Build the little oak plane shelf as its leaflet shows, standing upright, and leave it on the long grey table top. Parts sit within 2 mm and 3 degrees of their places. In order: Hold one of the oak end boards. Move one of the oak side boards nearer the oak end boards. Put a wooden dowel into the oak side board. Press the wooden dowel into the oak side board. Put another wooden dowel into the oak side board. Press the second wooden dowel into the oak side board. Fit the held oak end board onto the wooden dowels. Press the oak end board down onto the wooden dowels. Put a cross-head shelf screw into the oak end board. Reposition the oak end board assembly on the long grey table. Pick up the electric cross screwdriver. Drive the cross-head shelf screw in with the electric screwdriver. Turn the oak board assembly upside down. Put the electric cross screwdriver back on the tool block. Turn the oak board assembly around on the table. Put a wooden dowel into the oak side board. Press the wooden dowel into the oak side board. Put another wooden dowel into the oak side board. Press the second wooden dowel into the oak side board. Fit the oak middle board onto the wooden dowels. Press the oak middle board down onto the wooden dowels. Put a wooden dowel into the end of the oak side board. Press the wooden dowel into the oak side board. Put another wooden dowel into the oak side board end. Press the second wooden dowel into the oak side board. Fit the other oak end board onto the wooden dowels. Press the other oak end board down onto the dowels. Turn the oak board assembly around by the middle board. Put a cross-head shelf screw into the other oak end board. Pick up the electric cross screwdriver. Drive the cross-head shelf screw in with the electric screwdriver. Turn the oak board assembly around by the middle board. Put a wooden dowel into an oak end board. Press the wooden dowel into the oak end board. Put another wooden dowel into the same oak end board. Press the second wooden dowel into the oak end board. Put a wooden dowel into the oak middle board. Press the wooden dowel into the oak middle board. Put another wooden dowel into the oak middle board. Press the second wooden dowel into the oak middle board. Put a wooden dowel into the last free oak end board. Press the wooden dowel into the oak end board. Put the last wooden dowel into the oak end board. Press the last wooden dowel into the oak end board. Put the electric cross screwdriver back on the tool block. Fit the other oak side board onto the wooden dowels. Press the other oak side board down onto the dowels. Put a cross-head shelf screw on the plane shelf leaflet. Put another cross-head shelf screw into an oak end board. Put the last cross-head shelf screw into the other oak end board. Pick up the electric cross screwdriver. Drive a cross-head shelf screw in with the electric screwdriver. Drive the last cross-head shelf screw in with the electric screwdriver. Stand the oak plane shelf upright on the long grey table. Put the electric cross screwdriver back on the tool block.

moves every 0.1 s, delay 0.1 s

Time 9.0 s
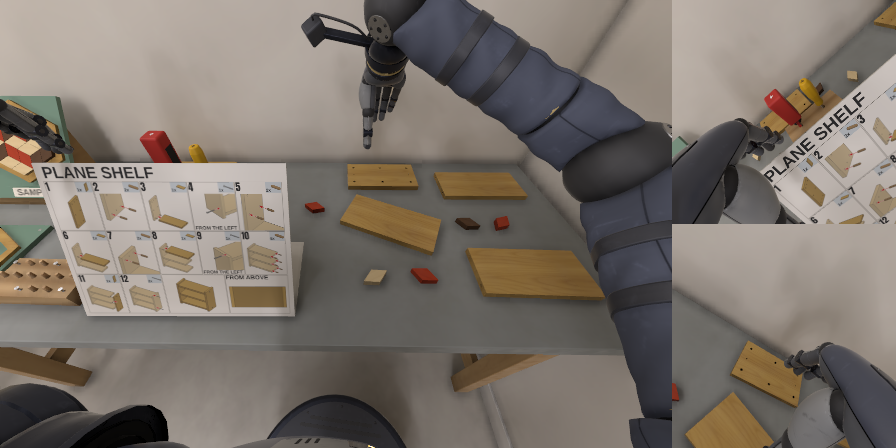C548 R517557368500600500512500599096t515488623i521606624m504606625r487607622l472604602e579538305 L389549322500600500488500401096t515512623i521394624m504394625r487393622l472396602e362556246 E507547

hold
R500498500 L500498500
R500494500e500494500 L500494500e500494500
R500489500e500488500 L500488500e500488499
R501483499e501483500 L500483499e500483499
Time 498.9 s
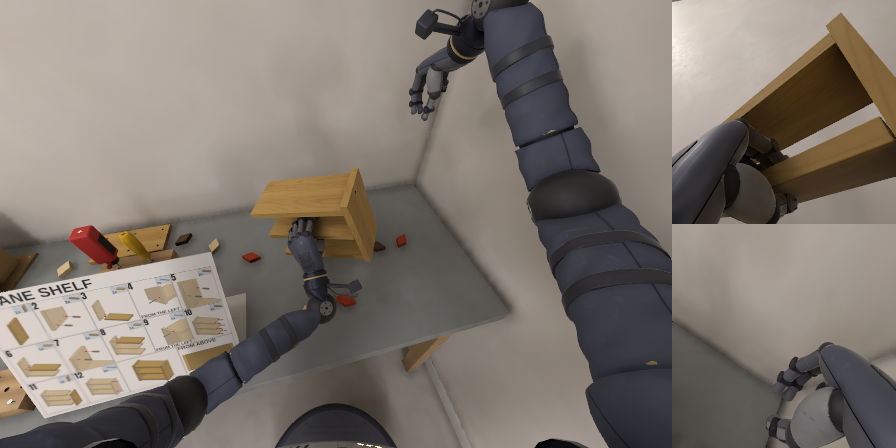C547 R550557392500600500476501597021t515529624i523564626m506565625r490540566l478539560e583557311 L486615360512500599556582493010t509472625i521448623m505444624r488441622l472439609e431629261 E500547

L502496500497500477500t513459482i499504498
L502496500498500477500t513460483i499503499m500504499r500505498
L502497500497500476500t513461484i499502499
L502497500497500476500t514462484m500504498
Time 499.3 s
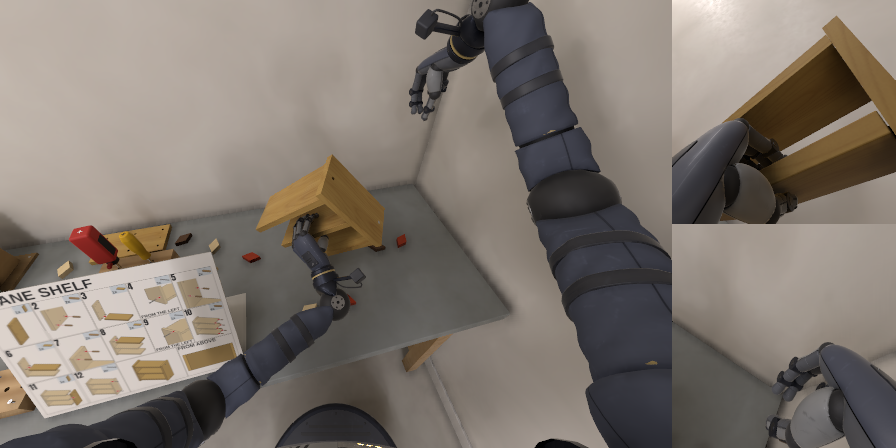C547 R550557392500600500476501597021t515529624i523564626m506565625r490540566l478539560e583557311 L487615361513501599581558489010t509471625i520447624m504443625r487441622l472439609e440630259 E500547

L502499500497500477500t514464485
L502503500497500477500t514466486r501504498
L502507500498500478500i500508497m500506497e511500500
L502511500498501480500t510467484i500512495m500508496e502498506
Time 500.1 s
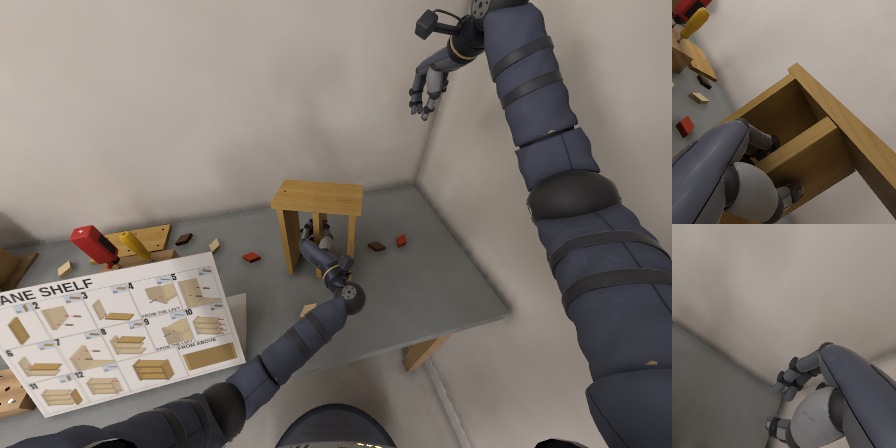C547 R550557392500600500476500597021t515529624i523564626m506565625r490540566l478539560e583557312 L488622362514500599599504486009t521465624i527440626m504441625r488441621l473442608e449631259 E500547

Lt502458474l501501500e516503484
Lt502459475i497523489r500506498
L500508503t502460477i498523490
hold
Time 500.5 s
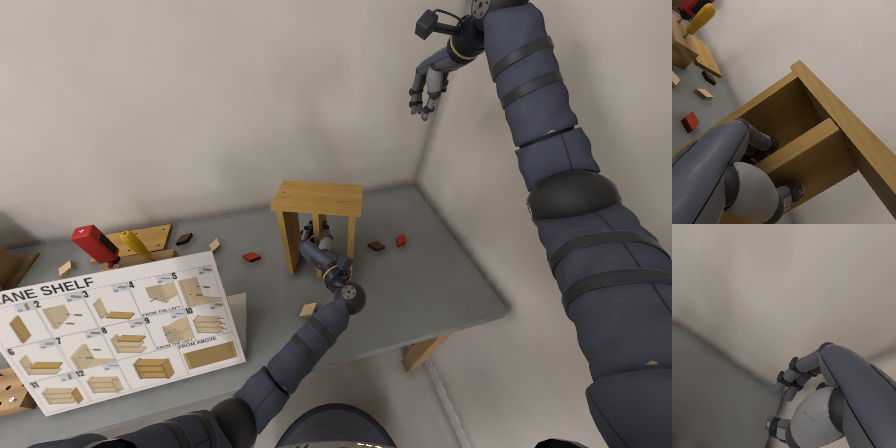C547 R550557392500600500476500597021t515529624i523564626m506565625r490540566l478539560e582557313 L488622362514500599599502486009t520465624i523440625m503440626r488441622l473441609e455632254 E500547

Lt500461478i495522490m502514493
Lt498462479m502513494l501502500
Lt497463481i491520491
Lt497463481m501511495
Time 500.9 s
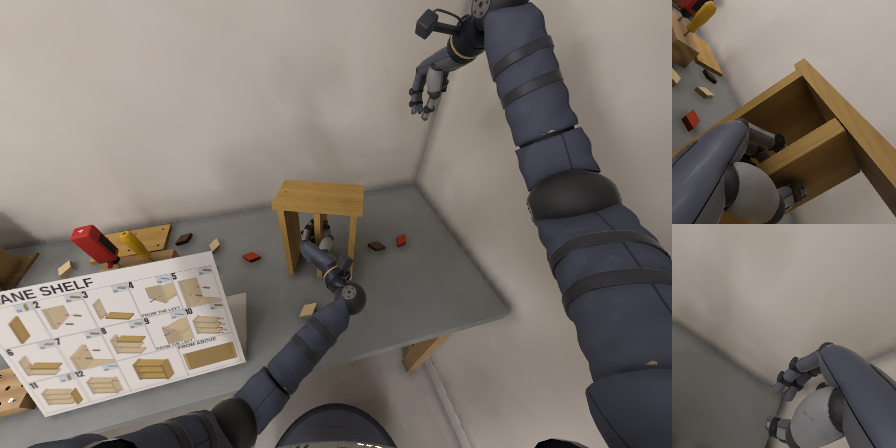C547 R550557392500600500476500597021t515529624i523564626m506565625r490540566l478539560e582557312 L488623362514500599599501486009t522466624i530442625m504442625r487442621l474442609e455632254 E500547

Lt496464482l501502499
hold
hold
L500505502t496463481i494521491r501506498l501500499
L500502501499500501500
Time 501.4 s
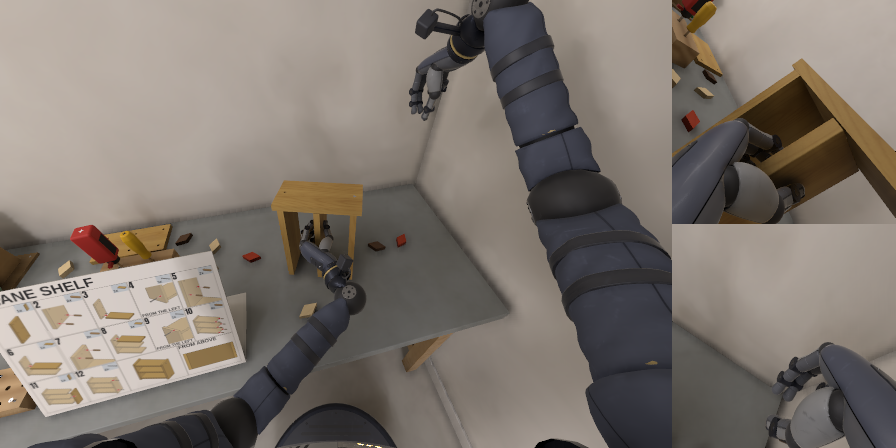C547 R550557392500600500476500597021t515529624i523564626m506565625r490540566l478539560e582557312 L488622362514500599599501486010t521466624i526441625m505441625r487441621l475442609e455632254 E500547

L499500499500500501500e494500503
L499501498i497520491m500513494l500499500e491500504
L500502497e492500503
L500503496i500519492e492500502
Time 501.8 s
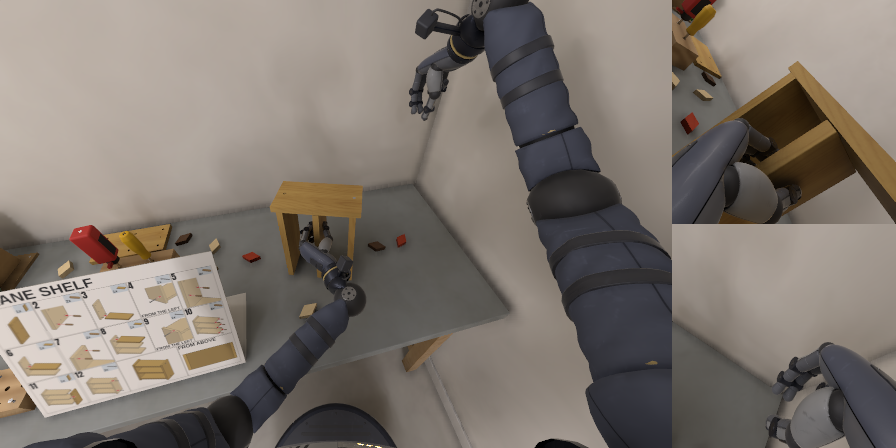C547 R550557392500600500476500597021t515529624i523564626m506565625r490540566l478539560e583557312 L488621361514499599599502486009t516465624i517441625m505441626r487441622l475441608e453632254 E500547

L500504496t501462480r501507497l498498501e492500502
L500505497e493500502
L500504497e494500501
L499504497i502520492m500514493l499501500e497500498
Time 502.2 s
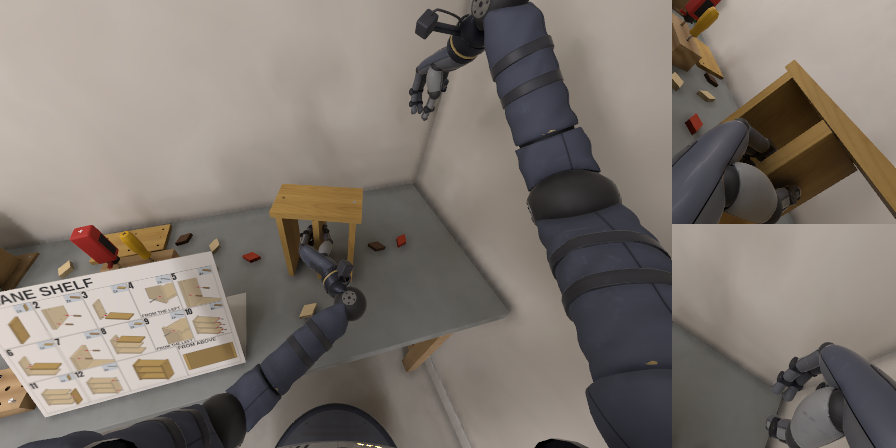C547 R550557392500600500476500597021t515529624i523564626m506565625r490540566l478539560e582557312 L488622359514499599599502486009t516465624i518441625m505441626r488441622l473439609e450632255 E500547

L500504497e500501495
L500505496e501502493
L500505496t500463481l500501500e501502493
hold
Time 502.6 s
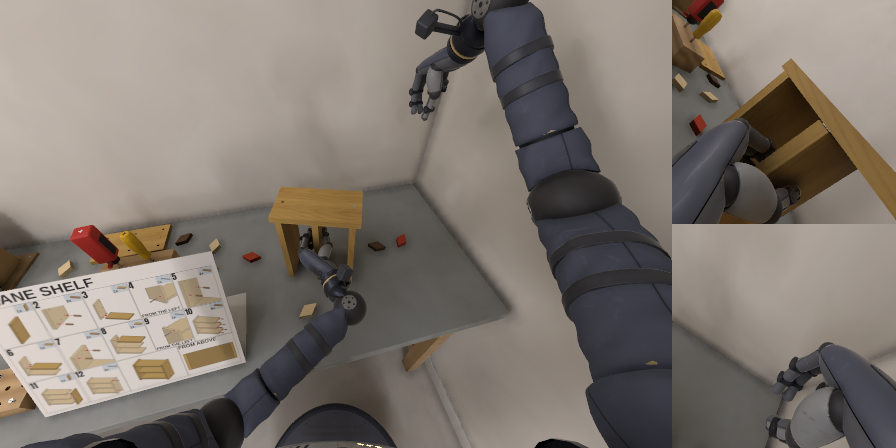C547 R550557392500600500476500597021t515529624i523564626m506565625r490540566l478539560e583557312 L488623357514499599599502486009t516465624i518441625m504441626r488441622l473440609e450632254 E500547

hold
Lt500464481i502519492l500501500
hold
L500505500499500501500t499472488i501514495m501510495r501505498
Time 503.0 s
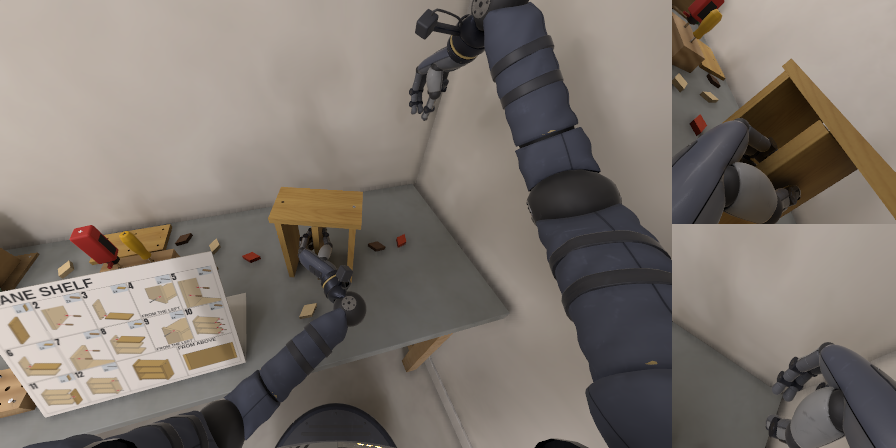C547 R550557392500600500476500597021t515529624i523564626m506565625r490540566l478539560e582557312 L488623356514498599599502486010t516465624i520441625m504441626r488441622l472441609e450632253 E500547

Lt499490497i499505498m500504498r500502499
Lt500501500i497499500m500499500r500499500l500499500
L499505500t500502500i498498500m500498500r500498500l500497500
Lt500502500i498497500m500497500r500496500l500495500
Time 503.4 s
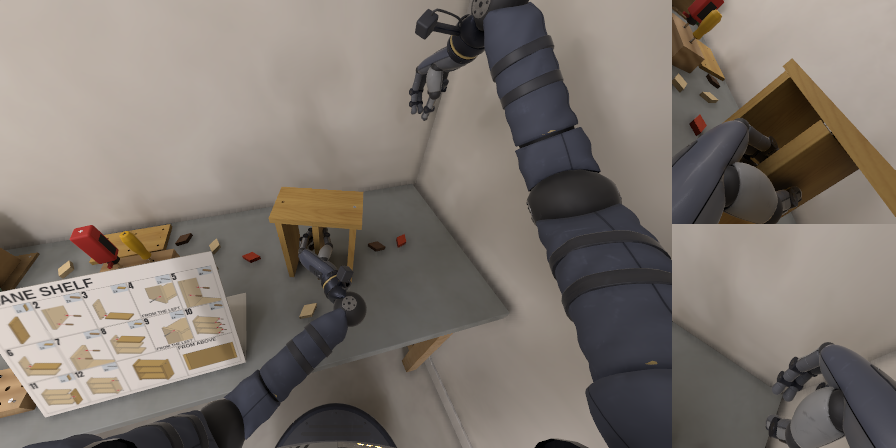C547 R550557392500600500476500597021t515529624i523564626m506565625r490540566l478539560e582557312 L488623356514498599599502486013t516468624i519440626m504440626r488440622l473441609e450632253 E500547

Lt500503500i499496500m500496500r500495500l500495500
Lt499511500i500489500m500489500r500489500l500489500
Lt499513500i502488500m500487500r500487500l500487500
Lt499509500l500489500
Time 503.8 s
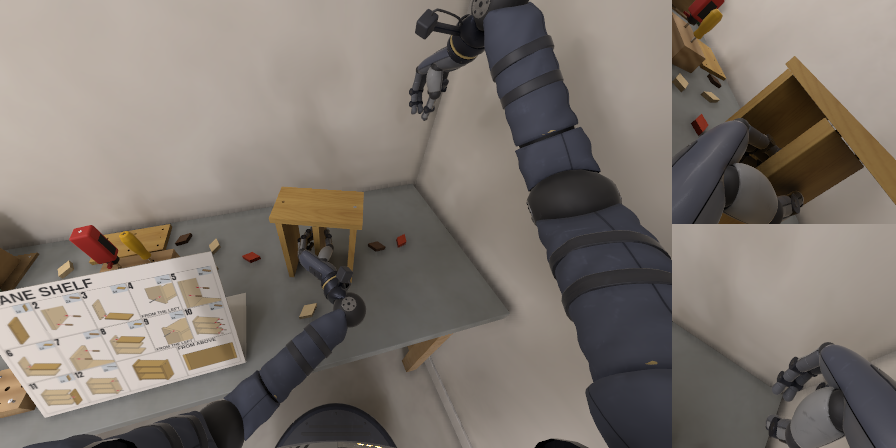C547 R550557392500600500476500597021t515529624i523564626m506565625r490540566l478539560e582557312 L488624356514499599599503486029t516475624i518431626m504431626r488431622l473431609e450632253 E500547

Li502496500
Lr500499500
hold
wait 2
L498500482
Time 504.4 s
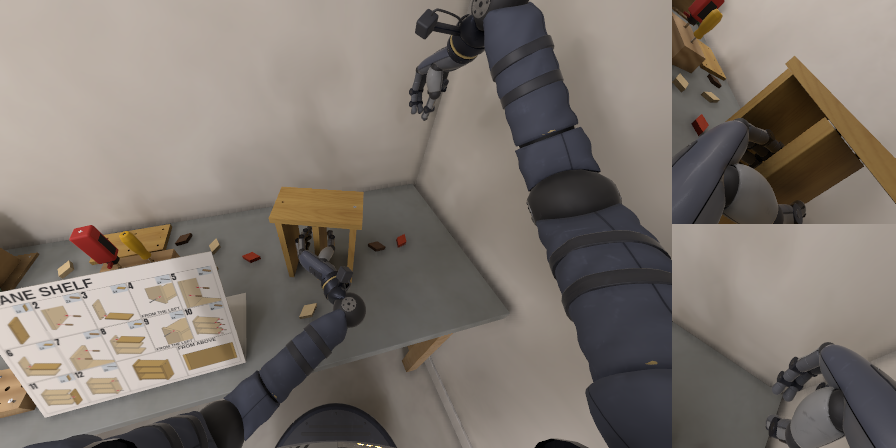C547 R550557392500600500476500597021t515529624i523564626m506565625r490540566l478539560e582557312 L488624356514499599599503486042t515482624i521425626m504424626r488424622l473423609e450632252 E500547

L495500464
L494499453
L496496450500501501500
L508484459502505506500
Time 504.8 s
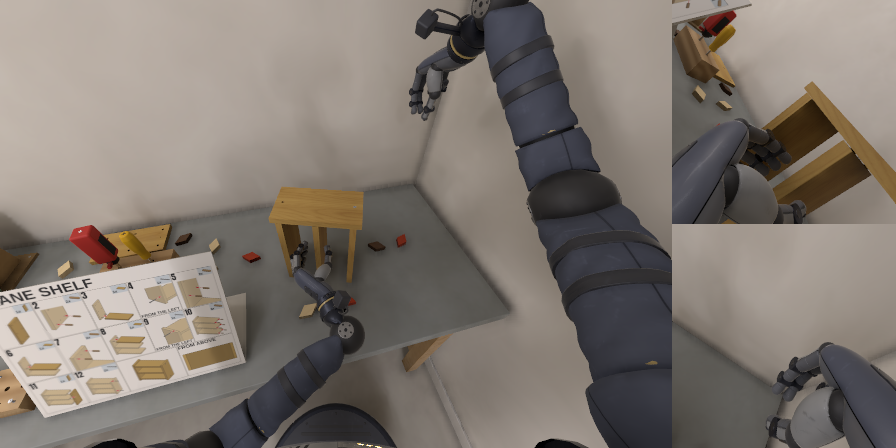C547 R550557392500600500476500597021t515529624i523564626m506565625r490540566l478539560e582557312 L486624340514500599599503486042t515482624i521425626m504424626r488424622l473423609e446634242 E500547

L522471471503509510500
L529465479504512513500
L530464483504512514500
L525464486503512514500e492499507
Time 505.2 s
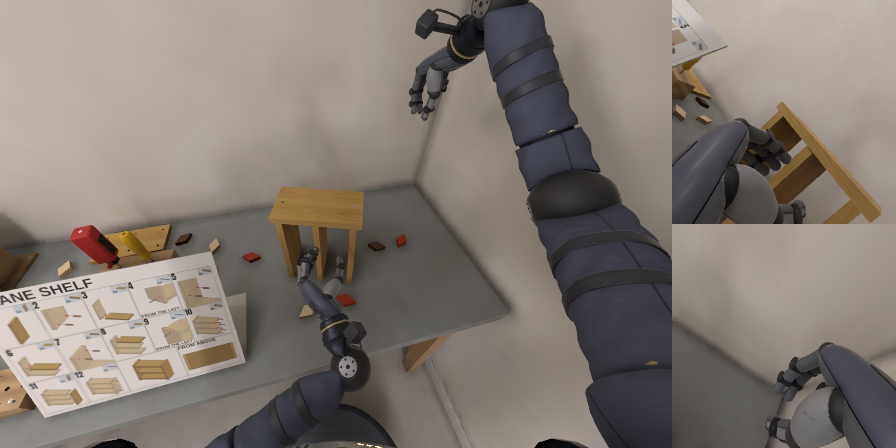C547 R550557392500600500476500597021t515529624i523564626m506565625r490540566l478539560e582557312 L496612327528500596594519472042t515482624i521425626m504424626r488424622l473423609e441635234 E500547

L518464490502513513500
L505467498500513513500
L492471505498512514500
L479474513496511514500
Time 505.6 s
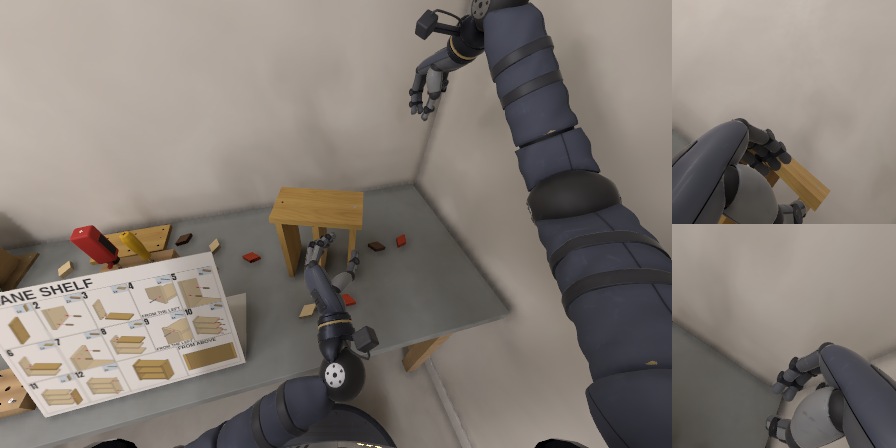C547 R550557392500600500476500597021t515529624i523564626m506565625r490540566l478539560e582557312 L502597325545507589581538456042t515482624i521425626m504424626r488424622l473423609e436634238 E500547

L470476518495511514500e458491522
L466477520494511514500e451485530
L465477521494511514500e448477534
L466477521493511514500e445468536
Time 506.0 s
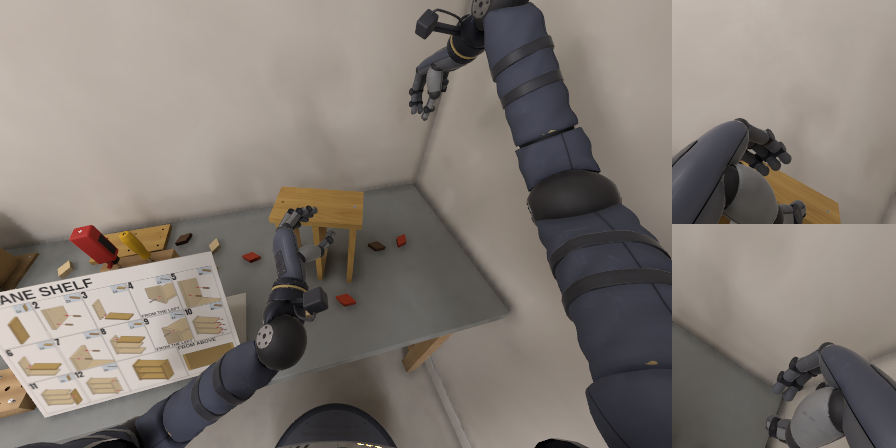C547 R550557392500600500476500597021t515529624i523564626m506565625r490540566l478539560e583557312 L490587332556525579563549440042t515482624i521425626m504424626r488424622l473423609e419630247 E500547

L466478521493510514500e443458535
L467478521493510514500e441448531
L467479522493510514500e443440523
L467479521493511514500
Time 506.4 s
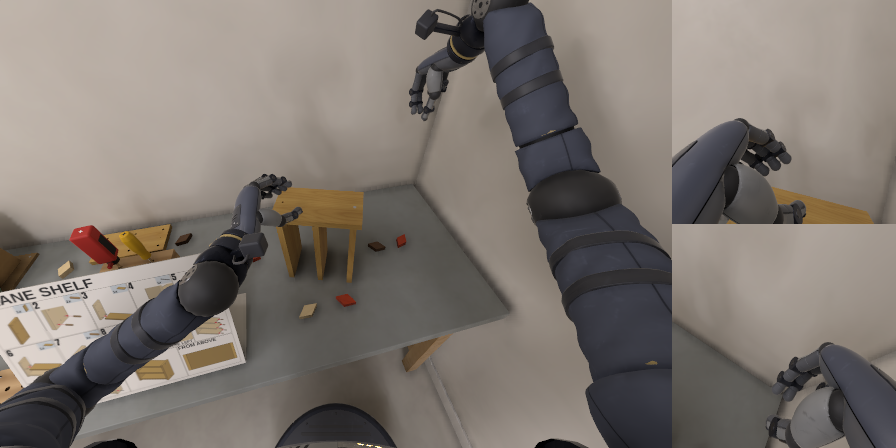C547 R550557392500600500476500597021t515529624i523564626m506565625r490540566l478539560e583557312 L475578341560545566541554426042t515481624i521425626m504424626r488424622l473423609e394612262 E500547

L467479521493511514500
L469482519493510514500
L473487517492509514500
L478493514492509514500
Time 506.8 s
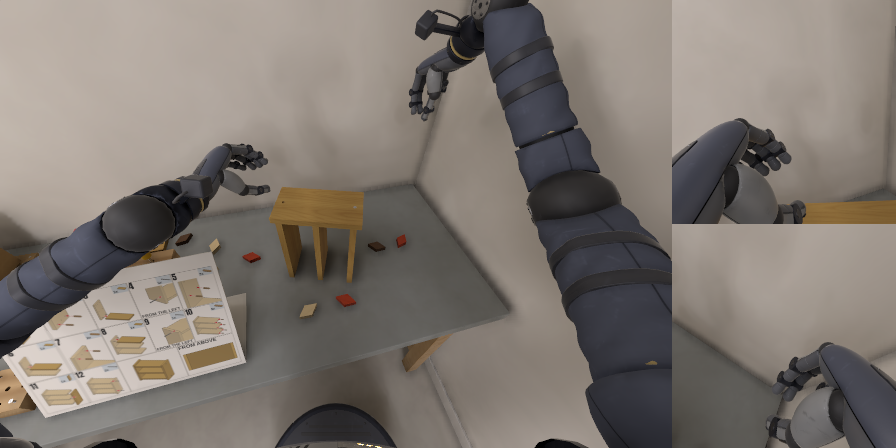C547 R550557392500600500476500597021t515529624i523564626m506565625r490540566l478539560e583557312 L461570350557564551517552416042t515481624i521425626m504424626r488424622l473423609e374585265 E500547

L482498512493509514500
L486504510493509514500
L488507508492509514500
L489509507492509515500
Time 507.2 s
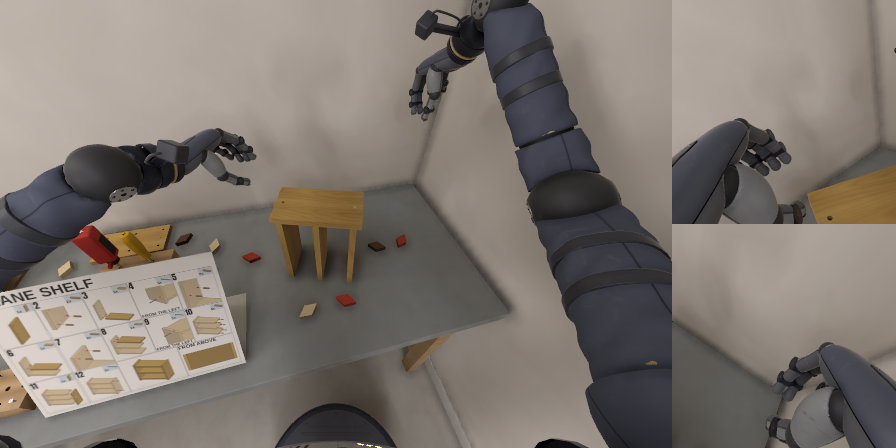C547 R550557392500600500476500597021t515529624i523564626m506565625r490540566l478539560e583557312 L453571354548580536494543410042t515481624i521425626m504424626r488424622l473423609e370571266 E500547

L491509507493509515500
L491509507493509515500
L490509507493509515500
L490509507493508515500
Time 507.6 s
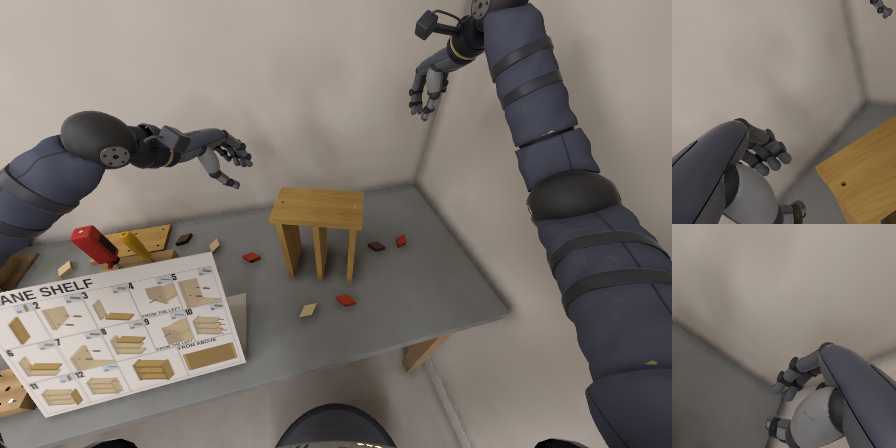C547 R550557392500600500476500597021t515529624i523564626m506565625r490540566l478539560e583557312 L448575357532593520474529408042t515481624i521425626m504424626r488424622l473423609e372568272 E500547

L490510507493508515500
L491510506493509515500
L491509506493509515500
L492508506494507513500
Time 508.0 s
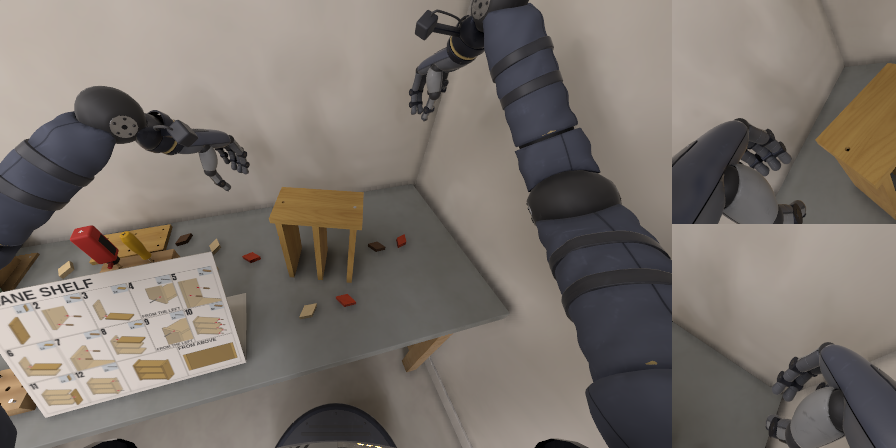C547 R550557392500600500476500597021t515529624i523564626m506565625r490540566l478539560e583557312 L442580359512599506457511411042t515481624i521425626m504424626r488424622l473423609e376566279 E500547

L494506505495505510500
L496504502497503506500
hold
hold
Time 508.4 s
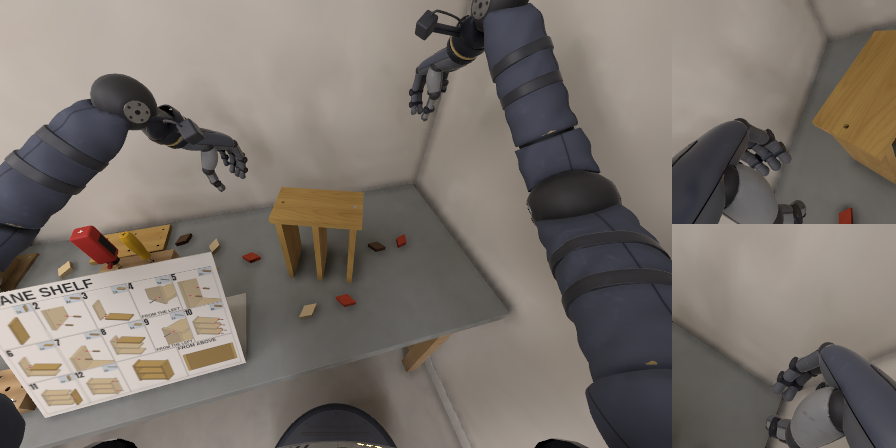C547 R550557392500600500476500597021t515529624i523564626m506565625r490540566l478539560e582557312 L440582361499600500450499413042t515481624i521425626m504424626r488424622l473423609e379564284 E500547

L500499500
Lm500501499
Lt500503501i500495501m500505497r500501500
Lt500512502i498485502m501518487r500514494l501506499
Lt500523500i496476499m502529468r501532475l504524491
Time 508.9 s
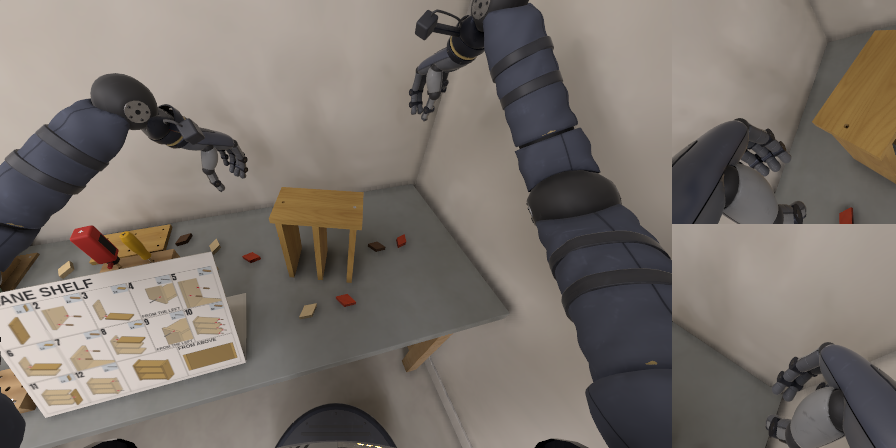C547 R550557392500600500476500597021t515529624i523564626m506565625r490540566l478539560e583557312 L440582361499600500450500413043t515484625i521422626m504428623r488425621l473423609e379564285 E500547

Lt500525498i495477497m502524459r502533455l507538470
Lt500518497i496485497m502512469r501518458l505529456
Lm501501484r500504473l501512463
Lm500500492r500499489l500499484
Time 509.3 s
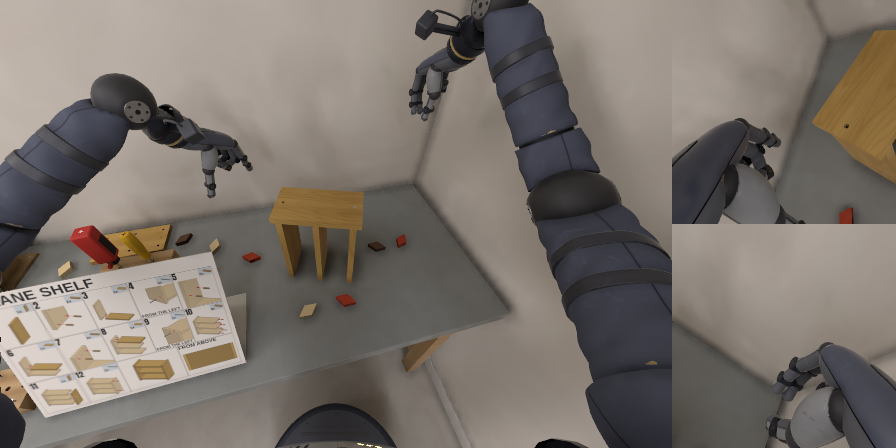C547 R550557392500600500476500597021t515529624i523564626m506565625r490540566l478539560e583557312 L440582361499600500450500413069t515510624i515395624m506456580r490460574l479462571e379564285 E500547

Lr501500495l501500497
Lr501500498l501500498
hold
Lr500500499l500499498
hold
Ll500500499
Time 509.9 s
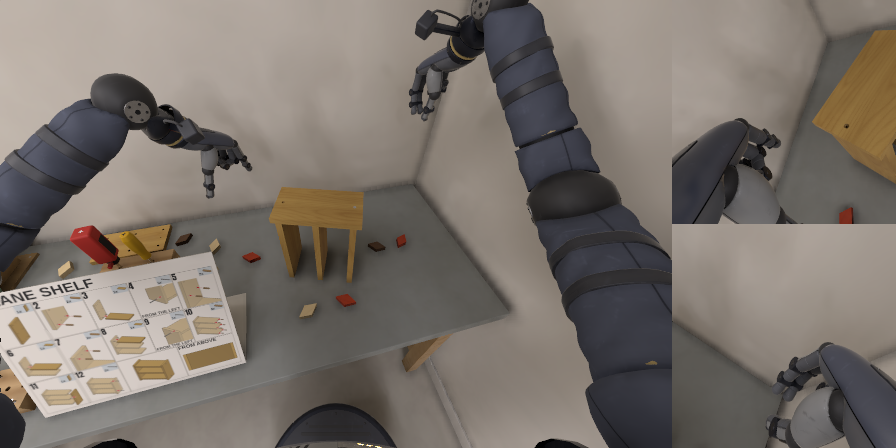C547 R550557392500600500476500597021t515529624i523564626m506565625r490540566l478539560e583557312 L440582361499600500450500413070t515512623i515396624m506456574r490460566l479461560e379564285 E500547

L494500498t500489501i500507501
L480502493500498500500t500484500i500512501
L465503488500496500500t500486497i500511500
L455504485500495500500t500489492i500506498
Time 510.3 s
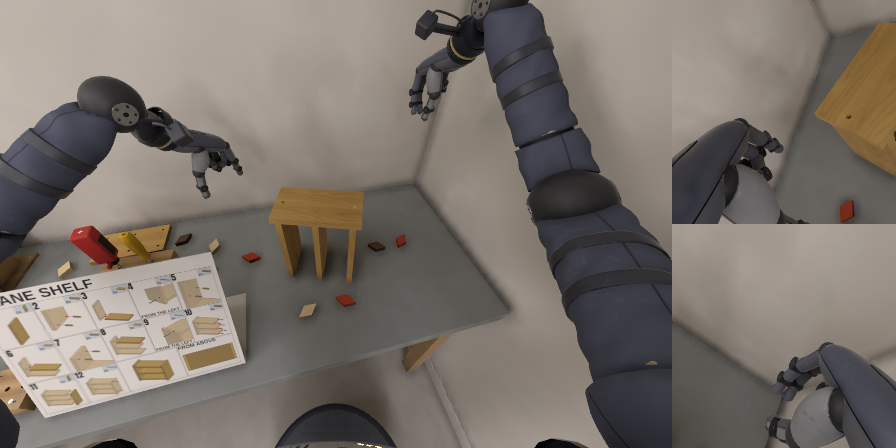C547 R550557392500600500476500597021t515529624i523564626m506565625r490540566l478539560e582557311 L433583359499600500452499412052t515499624i515407627m506456574r490460566l479461560e377564281 E500547

L451505483500495500500t501488485i500508488
L451505483500495500500t501490486i501511482
L451505484500495500500t501489491i501510485
L451504484500495500500t501485496i501510493
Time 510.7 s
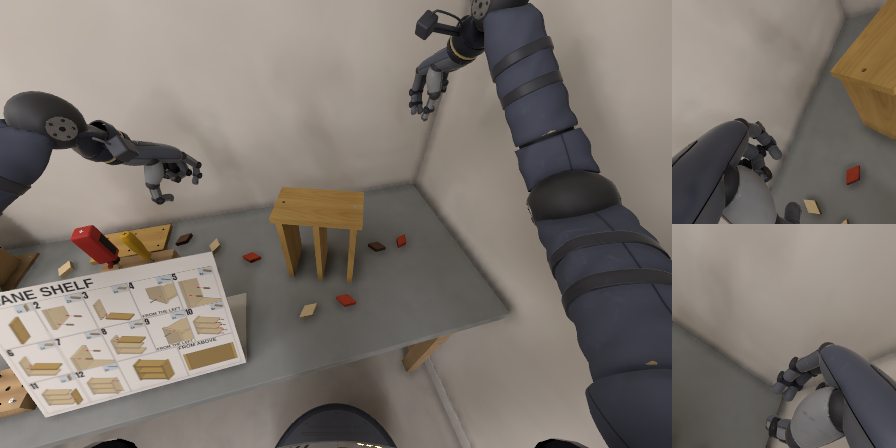C547 R550557392500600500476500597021t515529624i523564626m506565625r490540566l478539560e583557312 L412585352499600500459500409031t516484609i516421611m506456574r490460566l479461560e368562266 E500547

L451504484500495500500t501487499i501510499
L451504483500495500500i501512500
L451505483499495500500i501505500
L451505484499495500500i501506500
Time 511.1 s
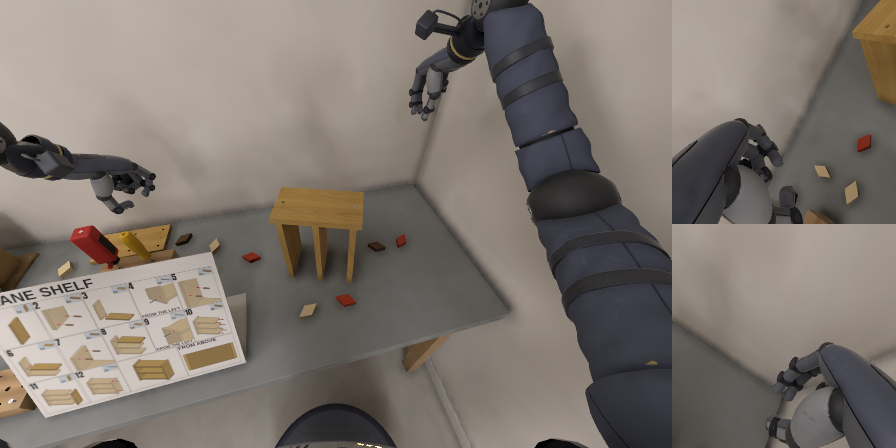C547 R550557392500600500476500597021t515529624i523564626m506565625r490540566l478539560e583557312 L390587345499600500466500406011t517470607i517433608m506456574r490460566l479461560e362557249 E500547

L451505484500495500500t500503500i501503499
L451505484500495500500t500495496i502513494m500500498r500499498l500500498
L451505484500495500500t500498500i500501500m500501500r500499500l501500500
L451505483500495500500t501492497i501508497m500500499r500500499l500500499
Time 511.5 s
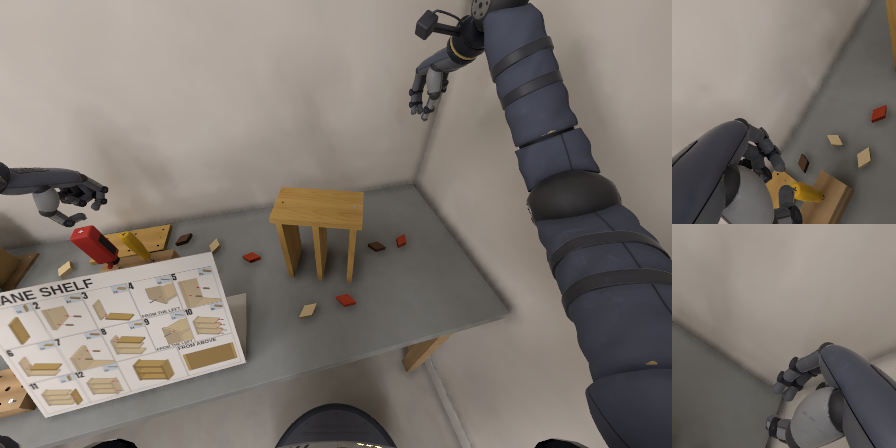C547 R550557392500600500476500597021t515529624i523564626m506565625r490540566l478539560e583557312 L369589338500600500473500404004t517468605i519442605m506456573r490460565l479461559e361551238 E500547

L450504483500494501500t500501502i499495503m500500501r500500501l500500501e499495487
L451504484500494501500t500502501
L451504484500495500500
L451506484500495500500
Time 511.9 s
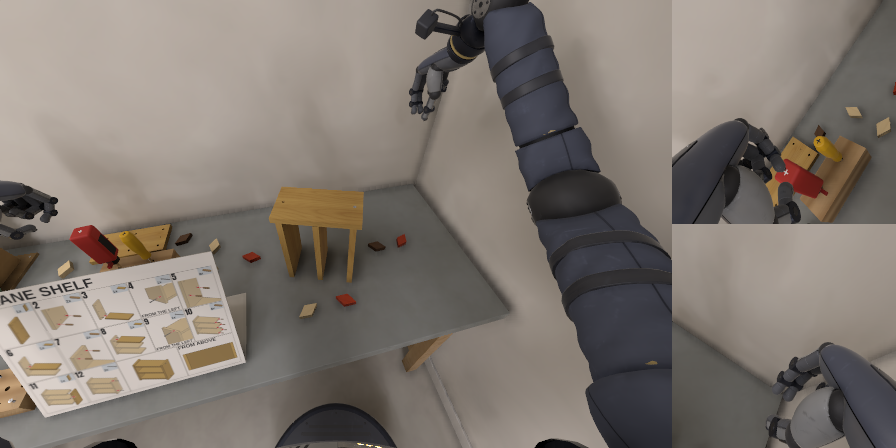C547 R550557392500600500476500597021t515529624i523564626m506565625r490540566l478539560e583557312 L347591330499600500481500402005t517468606i518438608m506456574r490460566l478461559e361547232 E500547

L453507482500495500500
L456512477500495500500
L463519473500495500500
L475526468500496501500
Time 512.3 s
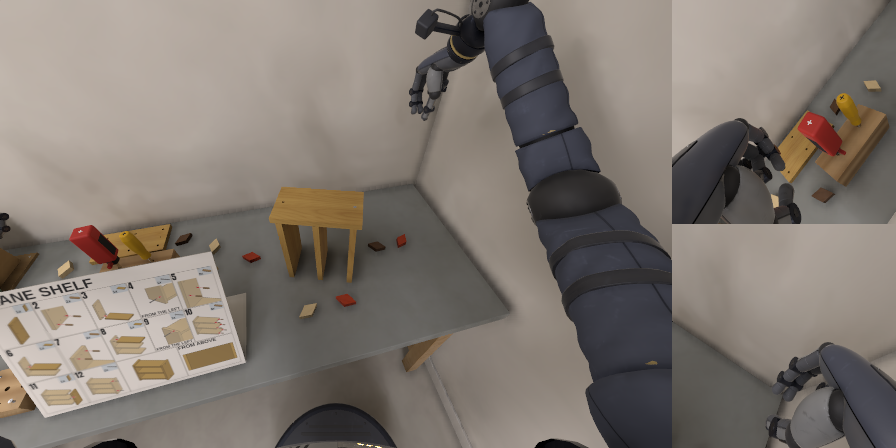C547 R550557392500600500476500597021t515529624i523564626m506565625r490540566l478539560e583557312 L326595321500600500489500401006t517468606i518438608m506456574r490460566l478461559e361547230 E500547

L486532465500497501500
L497536464500497500500
L503537464
L505537464500498500500
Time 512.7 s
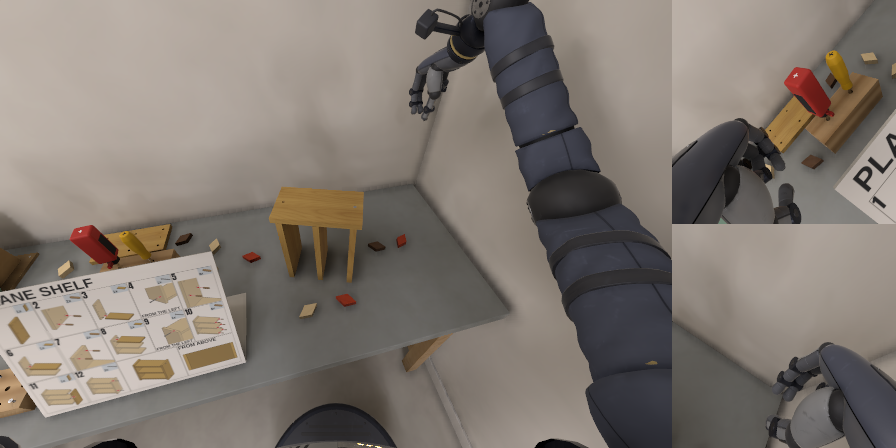C547 R550557392500600500476500597021t515529624i523564626m506565625r490540566l478539560e583557312 L321610306500600500494500400006t517468606i518438608m506456574r490460566l478461559e362542222 E500547

L505538465
L505538465499499500500
L505537465499498500500e504513479
L505537464e505521475
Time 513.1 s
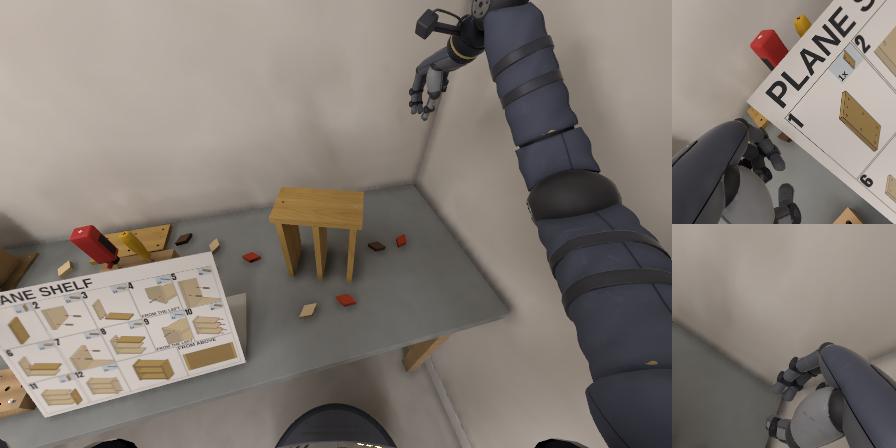C547 R550557392500600500476500597021t515529624i523564626m506565625r490540566l478539560e583557312 L323627290500600499496499400006t517468606i518438608m506456574r490460566l478461559e364541214 E500547

L506538465500499500500e506523476
L505538464500498500500e507521478
Re499501500 L505536466e508522479
L505530471500499500500e509521481
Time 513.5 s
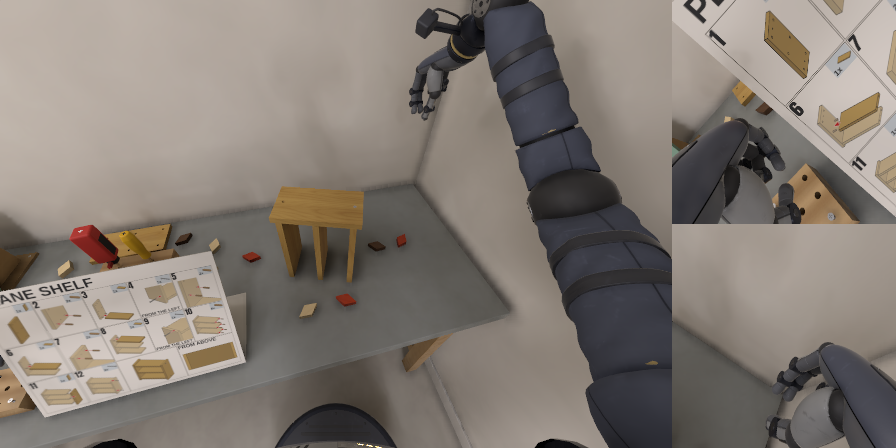C547 R550556392500600500476500597021t515529624i523564626m506565625r490540566l478539560e583556312 L326643275500600500499500400006t517468606i518438608m506456574r490460566l478461559e367550204 E500547

L504522480e507517487
L502512489
hold
hold
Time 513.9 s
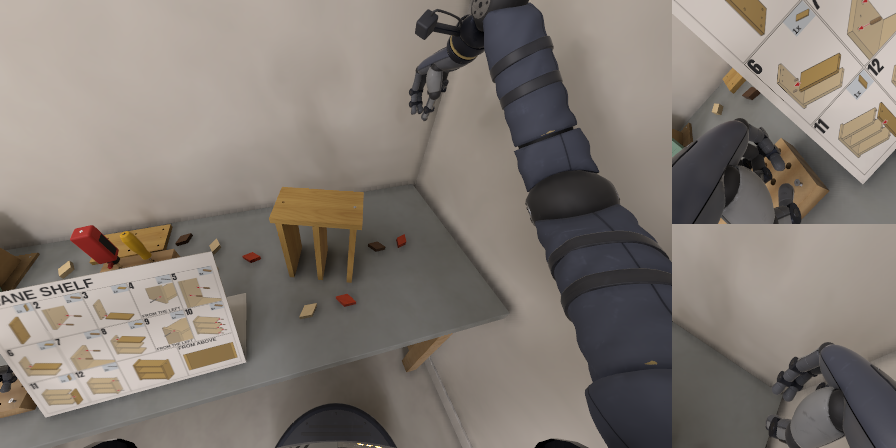C547 R550557392500600500476500597021t515529624i523564626m506565625r490540566l478539560e582557312 L327652267500600500499500400006t517468606i518438608m506456574r490460566l478461559e369558198 E500547

hold
hold
L499506500e501507500
L499513500e502515500
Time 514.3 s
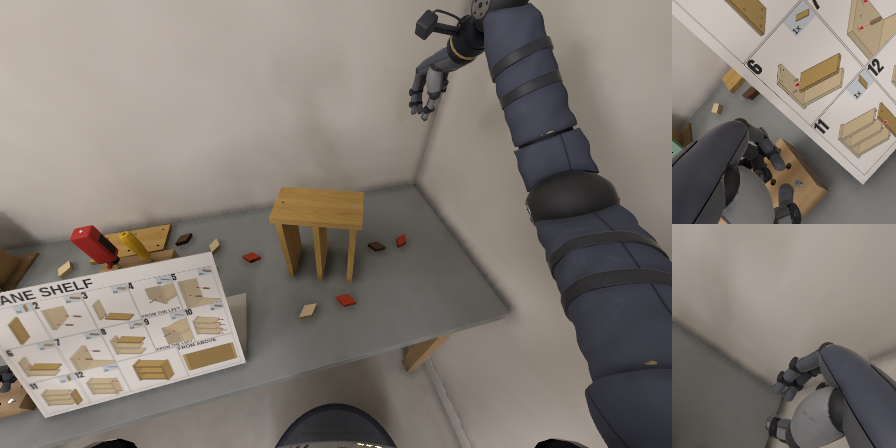C547 R550557392500600500476500597021t515529624i523564626m506565625r490540566l478539560e582557312 L327652267500600500499500400006t517468606i518438608m506456574r490460566l478461559e369558198 E500547

L500516500e501515502
L500515499e501511502
L500508500
L500502500
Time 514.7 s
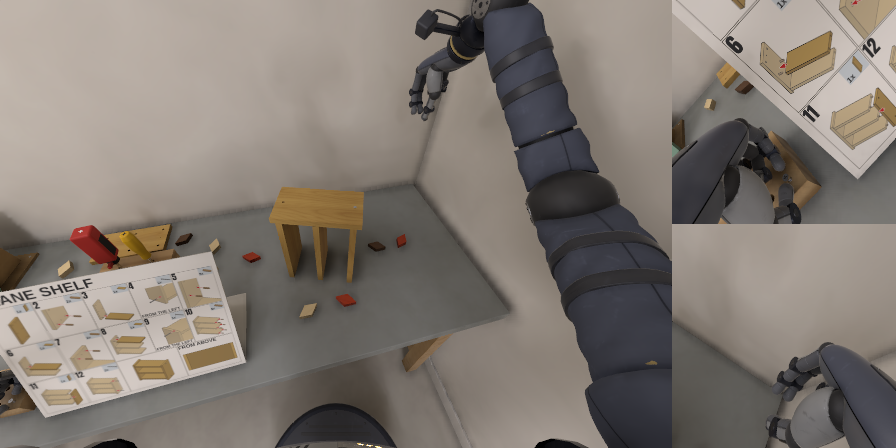C547 R550557392500600500476500597021t515529624i523564626m506565625r490540566l478539560e582557312 L327658267500600500499500400006t517468606i518438608m506456574r490460566l478461559e370564198 E500547

L501500500
hold
Lt500496500i500504500
Lt500495500i500505500
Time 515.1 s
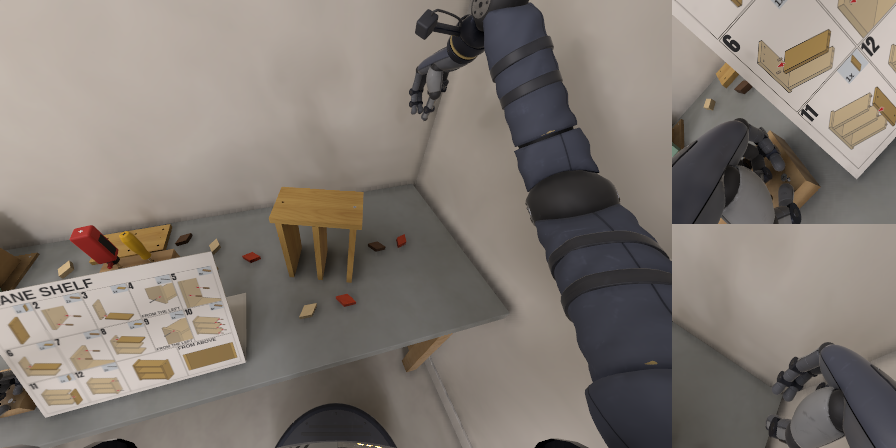C547 R550557392500600500476500597021t515529624i523564626m506565625r490540566l478539560e582557312 L327659267500600500499500400006t517468606i518438608m506456574r490460566l478461559e370565199 E500547

Li500505500
Li501505500
Lt500503500i501505500
Lt500504500i501505500
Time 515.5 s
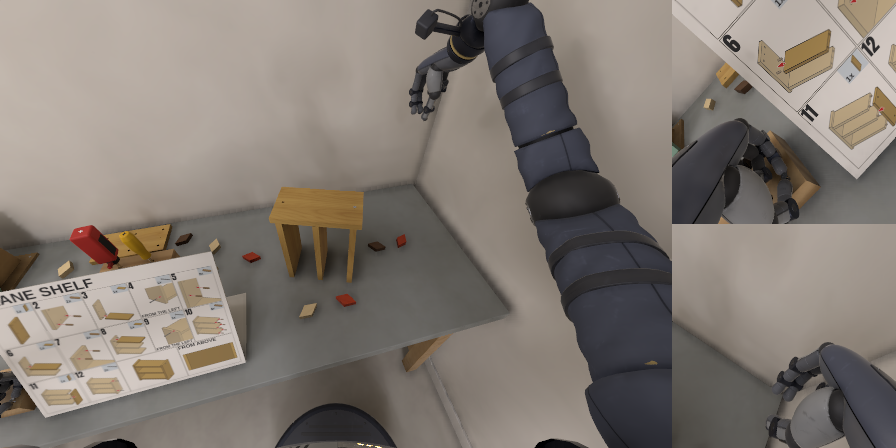C547 R550557392500600500476500597021t515529624i523564626m506565625r490540566l478539560e582557312 L327659267500600500499500400000t517464607i519444608m506457574r490460566l478461559e370565199 E500547

Lt501501499i500500499
Li500500499m500500499r500500499l500500499
hold
Lt500499500
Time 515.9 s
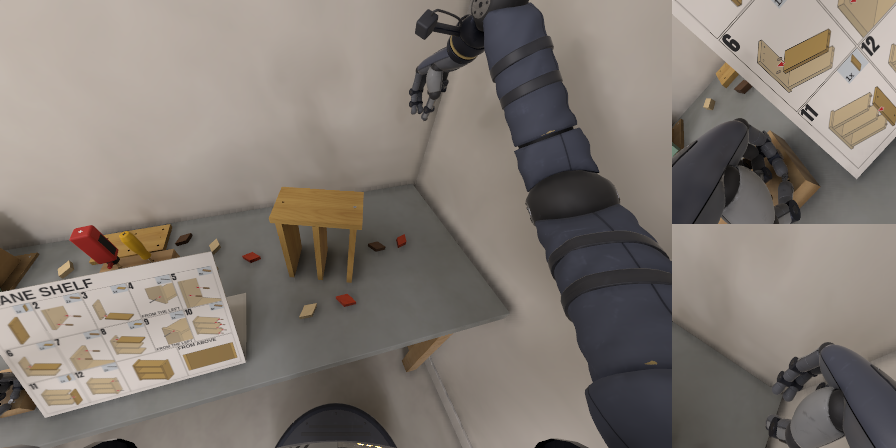C547 R550557392500600500476500597021t515529624i523564626m506565625r490540566l478539560e582557312 L327659267500600500499500400000t518466606i519445608m506456574r490460565l478461559e370565199 E500547

Lm500500499r500500499
hold
hold
L500498500
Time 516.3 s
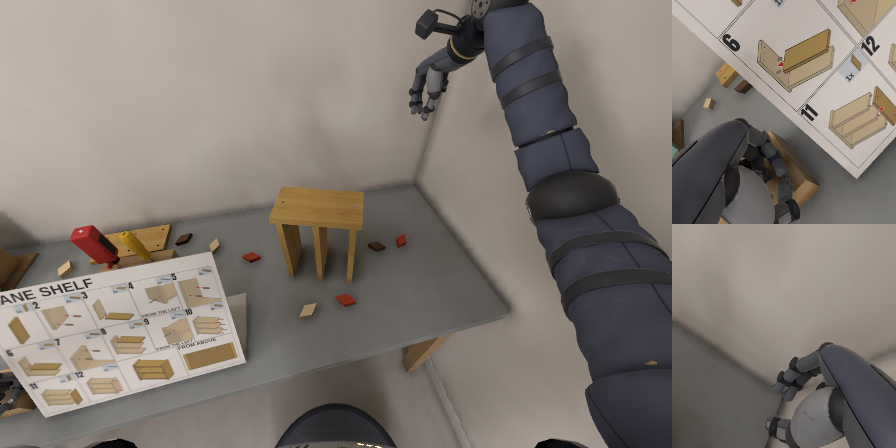C547 R550557392500600500476500597021t515529624i523564626m506565625r490540566l478539560e582557312 L327659267500600500499500400000t518466606i519445608m506456573r490460564l478461559e370565199 E500547

L500497500
L500495499
L500492499
L500490500t500499500
